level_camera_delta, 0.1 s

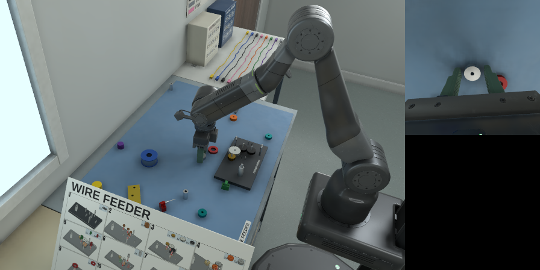R 54 815 869, 0 100 0, 22 0 98, 41. Base. Camera 1688, 4 64 77, 100 -7 0

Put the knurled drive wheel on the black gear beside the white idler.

R500502500500500500500 B500500500
